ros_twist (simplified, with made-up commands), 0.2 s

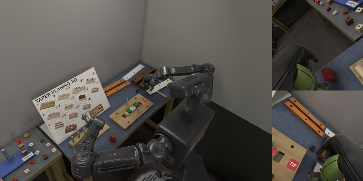R 454 -285 136, 0 -1 -100, 100 0 0, 28, tips 15 17 124, 15 76 126, 6 44 74, -10 40 66, -21 39 59. L 401 366 89, 0 0 -100, -7 -100 0, 36, tips 14 -12 124, 15 -82 125, 6 -44 74, -9 -40 65, -22 -39 59. Base. Camera -189 710 1204, 44 -58 -68, -75 -65 7

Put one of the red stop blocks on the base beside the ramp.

right_twist: {linear: {x: 0.000, y: 0.000, z: 0.000}, angular: {x: 0.00, y: 0.00, z: 0.00}}
right_gripper: {position: 0.028}
right_thumb: {thumb_x: 0.000, thumb_y: 0.000, thumb_z: 0.000}
right_index: {index_x: 0.000, index_y: 0.000, index_z: 0.000}
right_middle: {middle_x: 0.000, middle_y: 0.000, middle_z: 0.000}
right_ring: {ring_x: 0.000, ring_y: 0.000, ring_z: 0.000}
right_little: {little_x: 0.000, little_y: 0.000, little_z: 0.000}
left_twist: {linear: {x: -0.002, y: 0.003, z: -0.049}, angular: {x: 0.00, y: 0.00, z: 0.00}}
left_gripper: {position: 0.032}
left_thumb: {thumb_x: 0.004, thumb_y: -0.032, thumb_z: 0.000}
left_index: {index_x: 0.000, index_y: 0.026, index_z: 0.000}
left_middle: {middle_x: 0.000, middle_y: 0.000, middle_z: 0.000}
left_ring: {ring_x: 0.000, ring_y: 0.000, ring_z: 0.000}
left_little: {little_x: 0.000, little_y: 0.000, little_z: 0.000}
cmd_vel: {linear: {x: 0.000, y: 0.000}, angular: {z: 0.00}}
